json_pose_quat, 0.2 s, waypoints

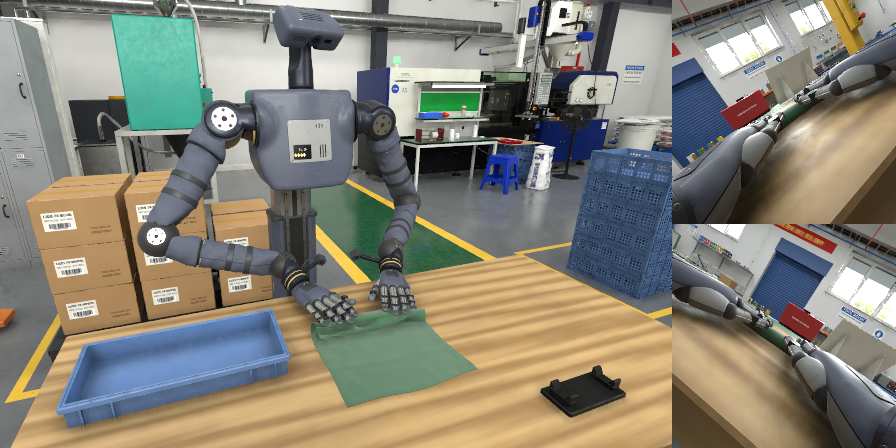R 416 -48 779, 51 23 -83, 82 15 55, 30, tips 55 104 74, 27 144 96, 5 153 102, -17 149 93, -40 123 85. L 427 78 779, 45 -32 -83, -78 31 -55, 30, tips 56 -103 74, 27 -144 96, 4 -153 102, -17 -145 96, -40 -123 85. Base. Camera 1129 -337 1310, -87 36 -33, 38 93 0
{"right": {"position": [0.416, -0.048, 0.779], "rotation": [0.134, 0.595, 0.748, 0.262], "gripper": 0.030, "thumb": [0.055, 0.104, 0.074], "index": [0.027, 0.144, 0.096], "middle": [0.005, 0.153, 0.102], "ring": [-0.017, 0.149, 0.093], "little": [-0.040, 0.123, 0.085]}, "left": {"position": [0.427, 0.078, 0.779], "rotation": [0.107, -0.522, 0.802, -0.270], "gripper": 0.030, "thumb": [0.056, -0.103, 0.074], "index": [0.027, -0.144, 0.096], "middle": [0.004, -0.153, 0.102], "ring": [-0.017, -0.145, 0.096], "little": [-0.040, -0.123, 0.085]}, "base": [0.000, 0.000, 0.000]}

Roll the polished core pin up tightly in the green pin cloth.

{"right": {"position": [0.436, -0.049, 0.775], "rotation": [0.127, 0.597, 0.749, 0.258], "thumb": [0.055, 0.104, 0.075], "index": [0.026, 0.143, 0.097], "middle": [0.005, 0.153, 0.103], "ring": [-0.017, 0.142, 0.101]}, "left": {"position": [0.445, 0.078, 0.776], "rotation": [0.102, -0.526, 0.802, -0.264], "gripper": 0.029, "index": [0.027, -0.145, 0.093], "ring": [-0.018, -0.143, 0.100]}}
